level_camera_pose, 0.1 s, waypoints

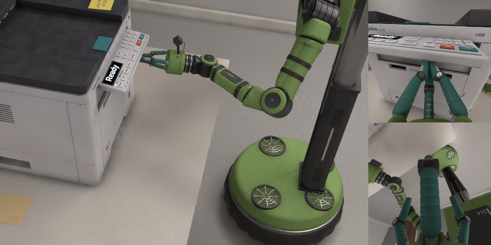R 165 958 1628, 0 100 0, 20 0 98, 102. L -101 1113 1396, -99 -15 -4, 4 -50 87, 7. Camera 2195, 3 71 70, 100 -4 0
R541739657500600500520500598102 L475778599401485496504450587007

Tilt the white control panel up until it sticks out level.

R542739657500600500520500598102 L474776599401483496505451587000
